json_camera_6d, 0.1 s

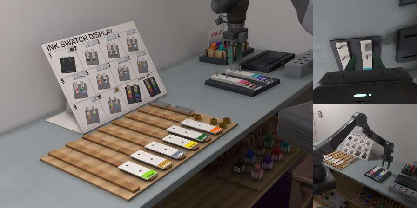R 315 -180 1708, 4 93 37, 70 -30 65, 47. Base. Camera 566, -4 -93 -37
{"arm": {"position": [0.315, -0.180, 1.708], "rotation": [-0.718, -0.233, 0.657, 0.695, -0.296, 0.655], "gripper": 0.047}, "base": [0.000, 0.000, 0.000]}

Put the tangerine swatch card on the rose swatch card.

{"arm": {"position": [0.302, -0.178, 1.677], "rotation": [-0.718, -0.231, 0.657, 0.695, -0.297, 0.655], "gripper": 0.047}, "base": [0.000, 0.000, 0.000]}
